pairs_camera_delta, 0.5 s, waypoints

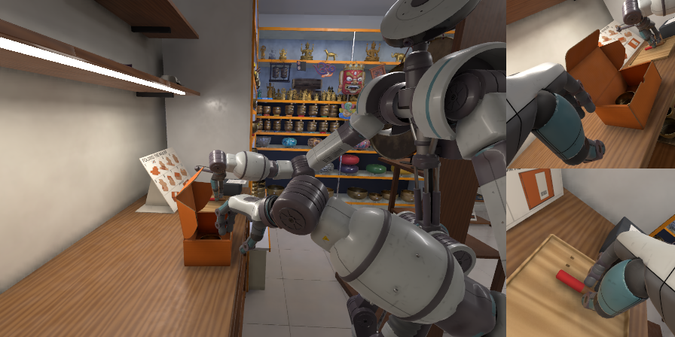R -193 155 1295, -2 97 23, 0 -23 97, 10, tips 22 49 153, 29 80 155, 5 79 155. L -44 175 617, -33 81 49, 63 57 -52, 50, tips 21 -23 153, 30 -93 155, 6 -93 154. Base. Camera 1316, 3 -98 -22

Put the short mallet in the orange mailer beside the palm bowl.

R: position x=+18 y=-43 z=-46 rotation rx=-0.2 ry=-1.8 rz=-0.4 grip=-10 thumb thumb_x=+0 thumb_y=+3 thumb_z=-1 index index_x=+0 index_y=-3 index_z=-1 middle middle_x=+0 middle_y=-1 middle_z=-1 | L: position x=+0 y=-1 z=+0 grip=-1 thumb thumb_x=+0 thumb_y=-1 thumb_z=+0 index index_x=+0 index_y=-1 index_z=+0 | base forward=+0 left=+0 turn_left=+0.0
